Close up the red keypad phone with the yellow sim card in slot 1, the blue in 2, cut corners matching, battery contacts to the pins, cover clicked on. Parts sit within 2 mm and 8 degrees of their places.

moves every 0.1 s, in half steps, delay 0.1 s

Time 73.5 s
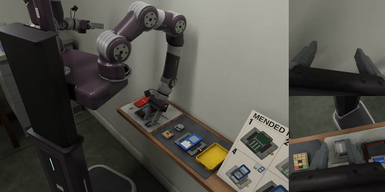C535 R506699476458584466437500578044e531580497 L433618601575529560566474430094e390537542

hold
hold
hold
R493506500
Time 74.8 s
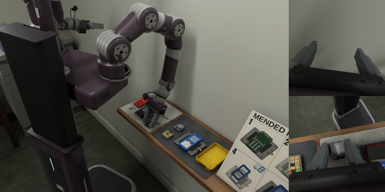C535 R504703477459585466436500577042e530584499 L433618601575529560566474430094e390537542

hold
R499496498
R499486498500500500494
R499476498
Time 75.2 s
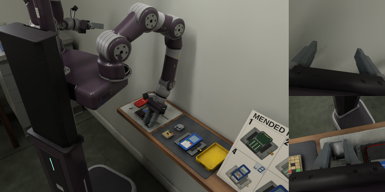C535 R504702477459585466436500577033e530584499 L433618601575529560566474430094e390537542

R499480498
hold
hold
hold
R498480504
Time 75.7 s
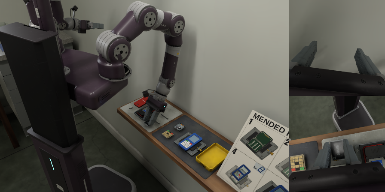C535 R504699477459585466436500577033e530581499 L433618601575529560566474430094e390537542

R496462515
R493470542
R488486570
R489496584
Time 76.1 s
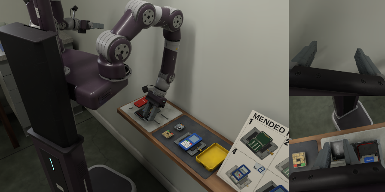C535 R504694481460585466436501577033e527576502 L433618601575529560566474430094e390537542

R489500584
R490504571
R492508555
R495512528
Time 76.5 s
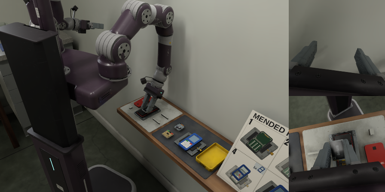C535 R502694499460585465436501577033e519576512 L433618602575529560566474430094e390537542

R499512508503500500500
hold
hold
hold
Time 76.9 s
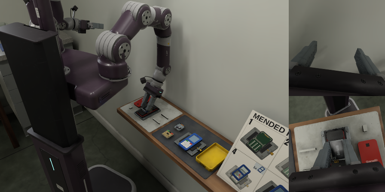C535 R501697503460585466436500577033e518579514 L433618601575529560566474430094e390537542

R503506498
R505512497
R503512498
R502510499
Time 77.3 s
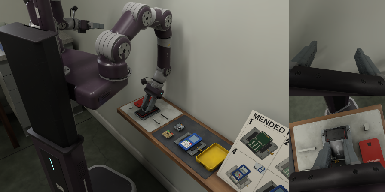C535 R502698502459585466436500577033e519580514 L433618601575529560566474430094e390537542

hold
hold
hold
R499502498502500499500
hold
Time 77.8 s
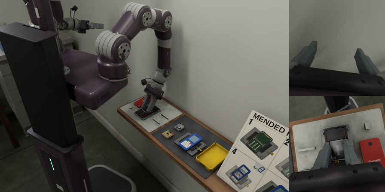C535 R502699502459585466436500577033e519581514 L433618601575529560566474430094e390537542

hold
R499502498500500500510
R499502498500500500505
hold
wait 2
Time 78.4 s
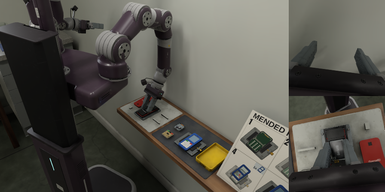C535 R502699502460585466436500577033e519581514 L433618601575529560566474430094e390537542

hold
hold
hold
R499490498500500500505
R499482498
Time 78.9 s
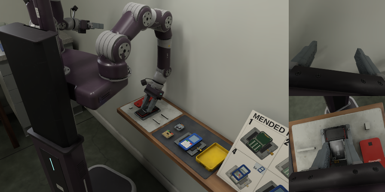C535 R502699502460585466436500577038e519581514 L433618601575529560566474430094e390537542

R499486498
hold
hold
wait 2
R500498497
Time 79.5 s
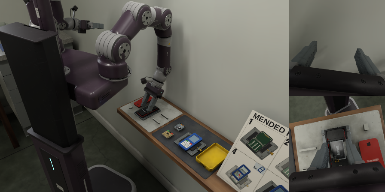C535 R502697502460585466436500577043e518579513 L433618601575529560566474430094e390537542

hold
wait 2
R499498498500500500471
hold
hold
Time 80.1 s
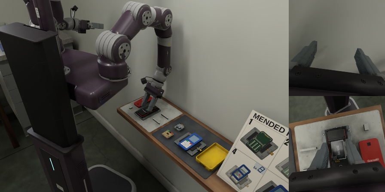C535 R502697502460585466436500577037e519579513 L433618601575529560566474430094e390537542

R499500498
R499502498
R500508500
R502510499
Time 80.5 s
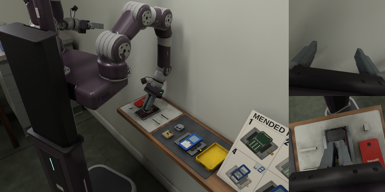C535 R502697502460585466436500577014e518579513 L433618601575529560566474430094e390537542

R500512497
R500516497502500499500
R500520497
R502520499
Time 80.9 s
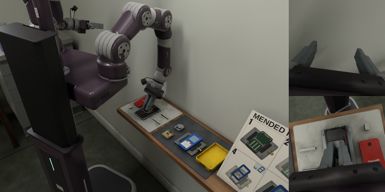C535 R502698502459585466436500577014e519581513 L432618601575529560566474430094e390537542

hold
hold
R500510497
R500500497
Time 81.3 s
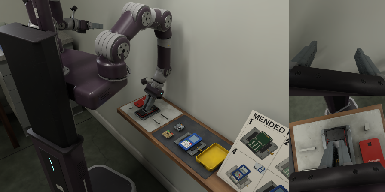C535 R502698502459585466436500577014e519581513 L432618601575529560566474430094e390537542

R500492497
R500484497
R499478498
R498480497500500500540
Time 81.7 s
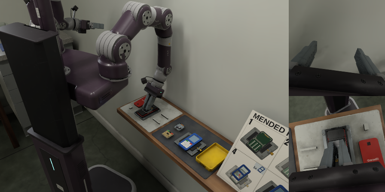C535 R503696502460585467436500577014e519579513 L433618602575529560566474430094e390537542

R499488498500500500540
R500496500500500500539
hold
hold
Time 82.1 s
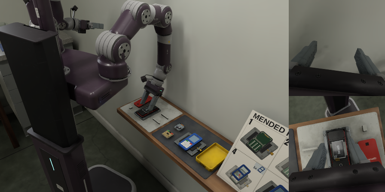C535 R502694502460585467436500577055e518576513 L433618601575529560566474430094e390537542

hold
hold
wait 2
R498494501502482499500
R499490506502462499500
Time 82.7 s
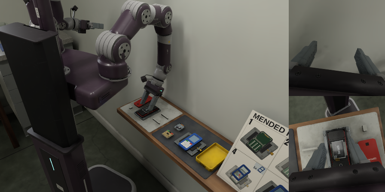C535 R502694502460585466435500576055e518576513 L433618601575529560566474430094e390537542

R499492508500450497500
R497498510499444498505
R498500511497442500500
R501500512497442500500
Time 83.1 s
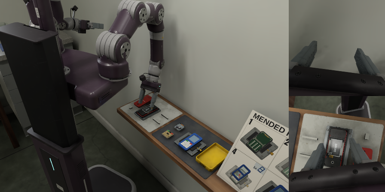C535 R502693504477586454411500546060e510575519 L433618601575529560566474430094e390537542

R501498512497442500500
R501498512496442501500
R501498512497442500500
R499498513499442498500
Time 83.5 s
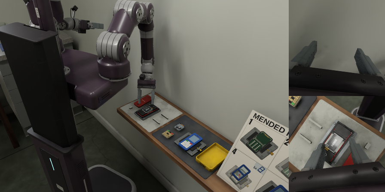C535 R503693507498584446400500503060e500576524 L433618601575529560566474430094e390537542

R499498513499442498500
R500500514499442498500
R500500514499442498500
R500498514499442498500
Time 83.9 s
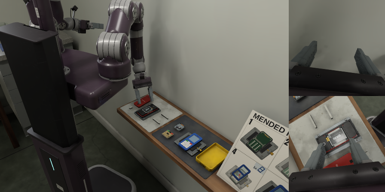C535 R503693511522584450408500460060e489576527 L433618601575529560566474430094e390537542

R500498514499442498500
R500498514499442498500
R500498517500442500500
R499500516500444500500
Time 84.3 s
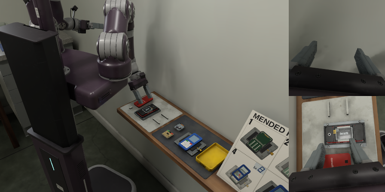C535 R504693515542583463434500425060e479576527 L433618601575529560566474430094e390537542

R497500517500442497500
R498498518500442497500
R498498518500442497500
R498498518500442497500
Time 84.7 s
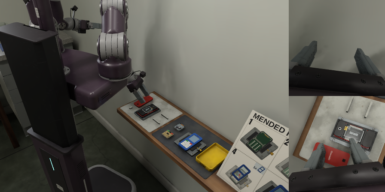C535 R503693519554583484472500404060e472576524 L433618601575529560566474430094e390537542

R497498517500442497500
R497498517502442499500e495500479
R496498518502442499500
R496498518502442499500
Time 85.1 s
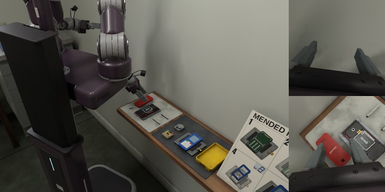C535 R503693523556582509516500401060e469576519 L433618601575529560566474430094e390537542

R496498518502442499500
R497500517502444499500
R496512515502450499500
R497522512502458499500
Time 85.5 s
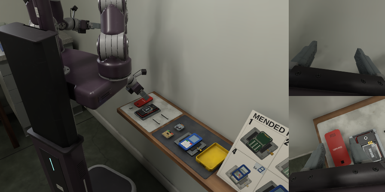C535 R501693528548582532555500417060e472577514 L433618601575529560566474430094e390537542

R499522506502476499500
R500516500e507518490
Re501508492
hold
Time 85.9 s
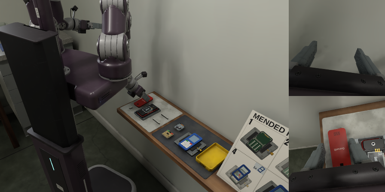C535 R501698529543581539567500426060e476582512 L433618602575529560566474430094e390537542

hold
hold
R504508499499500498500
R506516498495500496500
R505518497
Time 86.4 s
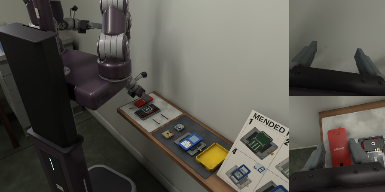C535 R501699529543581539567500426060e476582512 L433618601575529560566474430094e390537542

R503512498499500498500
R503506498
hold
hold
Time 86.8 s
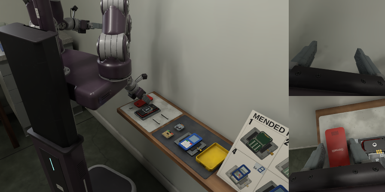C535 R502702529545581537567497426060e476585513 L433618601575529560566474430094e390537542

R499498498
R499498498500500500485
hold
hold
hold
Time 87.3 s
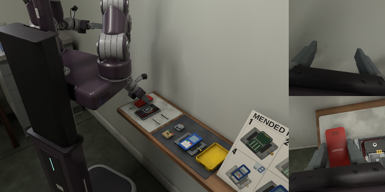C535 R502702529545581537567497426049e476585513 L433618601575529560566474430094e390537542

R500498497
R500486497500500500494
R500474497
R500480497
hold
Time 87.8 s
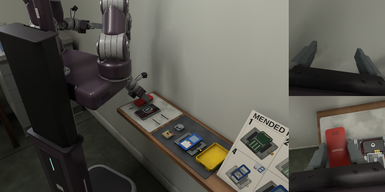C535 R502699529544581537567497426049e476583513 L433618601575529560566474430094e390537542

hold
hold
R500474497
R500450497500504500500
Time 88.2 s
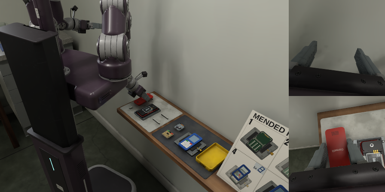C535 R502698529545581537567497426049e476582513 L433618601575529560566474430094e390537542

R501450492500522500500
R504464485501540502500
R506480481501552502500
R505492479498558501500
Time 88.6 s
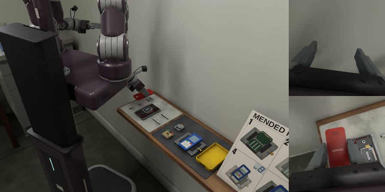C535 R503688527550582528551498414049e473572512 L433618601575529560566474430094e390537542

R504498478498560501500
R504500478501560502500
R504500478501560502500
R504500478500560503500
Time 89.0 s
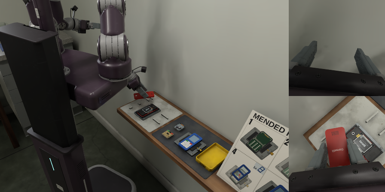C535 R504688523557582504509499400049e470571517 L433618601575529560566474430094e390537542

R502500479500560503500
R502500479501558502500
R503500476501560502500
R501500477501560502500
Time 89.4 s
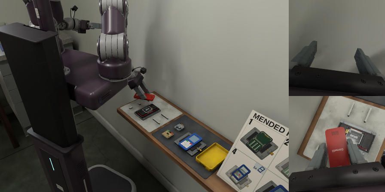C535 R504688518553582479465499406049e472571522 L433618602575529560566474430094e390537542

R501498477501558502500
R501498477501558502500
R500500480501558502500
R500500480501558502500
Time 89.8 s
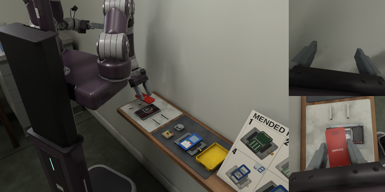C535 R504688514538583459428500431049e479571525 L433618601575529560566474430094e390537542

R500498480500558500500
R499500481500560500500
R499500481503560500500
R499500481503558500500
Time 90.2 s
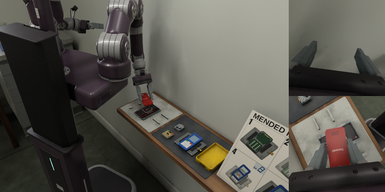C535 R504688510517583447405500469049e488572526 L433618601575529560566474430094e390537542

R500498483503558500500
R500498483503558500500
R498498484503558500500
R498498484503558500500
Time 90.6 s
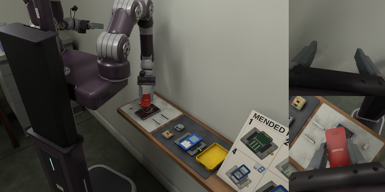C535 R503688507494584446401501513049e499572523 L433618601575529560566474430094e390537542

R498500484504558499500
R498500484503558498500
R498500484500558500500
R499506488498556501500
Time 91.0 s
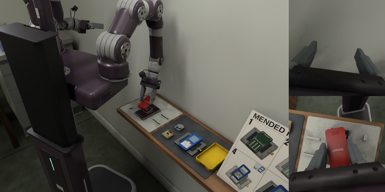C535 R502688504473585456416501554049e509571518 L433618601575529560566474430094e390537542

R501526492498544501500
R501542494498530501500
R499536496
R500520497502504499500
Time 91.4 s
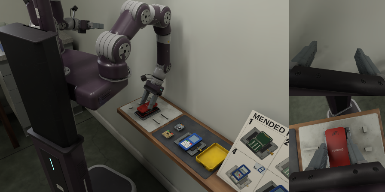C535 R502695502460584464435502576049e517577514 L433618601575529560566474430094e390537542

R499508498
hold
hold
hold
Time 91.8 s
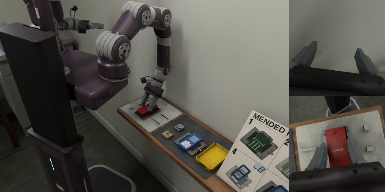C535 R502696502460585465436502577049e518579514 L433618601575529560566474430094e390537542

R502504499
R502508499501500502500
R500510497
R499508498
R499504498
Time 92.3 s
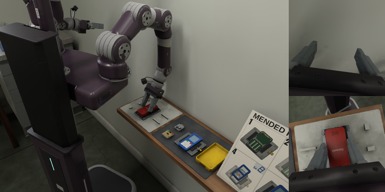C535 R502698502459584465436501577049e518581513 L433618601575529560566474430094e390537542

hold
hold
R500500497500500500510
hold
hold
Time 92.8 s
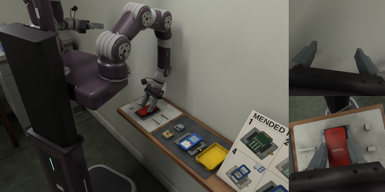C535 R502699502459584465436501577052e518581513 L433618601575529560566474430094e390537542

hold
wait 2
R500494500
R500488500
R499486498
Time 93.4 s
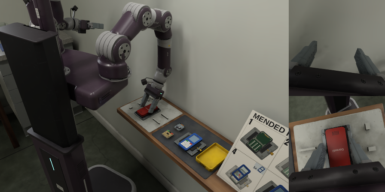C535 R502698502459584465436501577059e518581513 L433618601575529560566474430094e390537542

R499486498
hold
hold
hold
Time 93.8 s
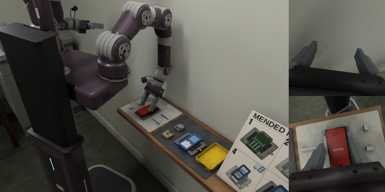C535 R502696502459584465436501577059e518579513 L433618601575529560566474430094e390537542

R499498498500500500460
R499498498500500500460
R499498498500500500461
hold
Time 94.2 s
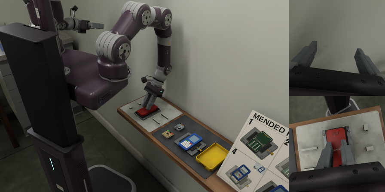C535 R502696502459584465436501577014e518579513 L433618601575529560566474430094e390537542

R499500498
R499506498
R499512498501500502500
R499514498
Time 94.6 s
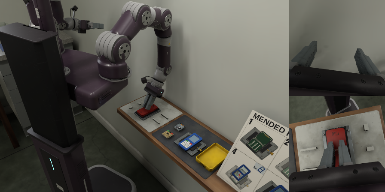C535 R502697502459584465436501577014e518579513 L433618601575529560566474430094e390537542

R499514498
R499520498
R499522498
R500524497
